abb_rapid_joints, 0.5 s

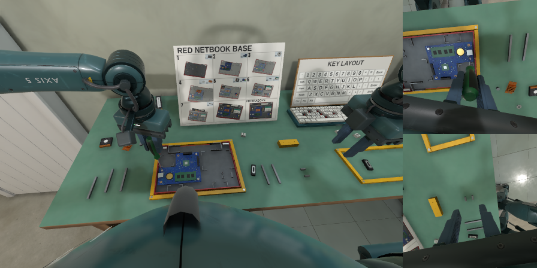R joints 83 91 -75 124 -86 96 -57, 325 -393 975, 0 0 -100, -100 0 0, 34. L joints 103 35 -101 117 -82 82 -118, 379 100 956, 0 0 -100, 31 95 0, 22. Torso joints 371. Base. Head -5 48. Camera 108 -7 1297, 67 -6 -74, -9 -100 0
T_ROB_R: MoveAbsJ [82.7,91.2,-75.2,124.1,-85.7,96.0,-57.1], vmax, fine, tool0;
T_ROB_R: g_MoveTo 34.1;
T_ROB_L: MoveAbsJ [103.4,34.8,-101.4,116.9,-82.0,81.8,-117.9], vmax, fine, tool0;
T_ROB_L: g_MoveTo 22.2;
Set_torso [371.1];
Set_base [0.0,0.0,0.0];
Set_head [-4.9,48.0];

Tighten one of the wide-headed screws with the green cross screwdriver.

T_ROB_R: MoveAbsJ [82.6,91.2,-75.2,124.1,-85.8,95.8,-57.1], vmax, fine, tool0;
T_ROB_L: MoveAbsJ [106.7,34.4,-105.2,116.9,-80.1,79.1,-51.2], vmax, fine, tool0;
T_ROB_L: g_MoveTo 0.0;
Set_torso [371.9];
Set_base [-0.1,0.0,0.0];
